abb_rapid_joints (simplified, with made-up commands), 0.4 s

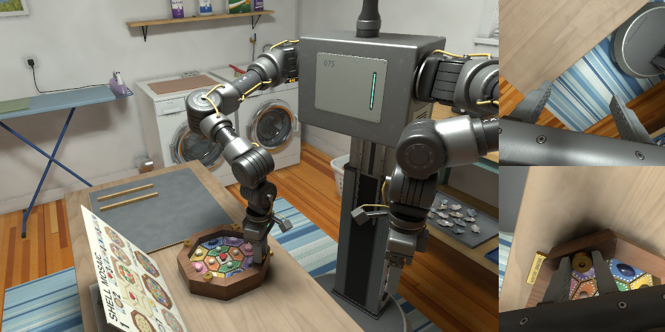R joints 79 4 -109 89 -70 -11 64, 459 -40 71, 0 0 -100, 93 37 0, 29. L joints 104 49 -116 124 -70 -2 -87, 430 318 213, 1 -3 -100, -93 -36 0, 80. Torso joints 812. Base. Camera 1020 529 763, -61 -65 -46, -71 70 -5
T_ROB_R: MoveAbsJ [79.1,3.9,-109.2,89.5,-70.1,-10.9,64.1], v10, fine, tool0;
T_ROB_R: g_MoveTo 28.7;
T_ROB_L: MoveAbsJ [103.6,49.1,-116.2,124.0,-70.2,-1.5,-86.6], v10, fine, tool0;
T_ROB_L: g_MoveTo 80.4;
Set_torso [811.6];
Set_base [0.0,0.0,0.0];

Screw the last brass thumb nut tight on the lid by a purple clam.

T_ROB_R: MoveAbsJ [79.5,4.0,-108.8,90.1,-70.6,-10.6,65.0], v10, fine, tool0;
T_ROB_R: g_MoveTo 34.7;
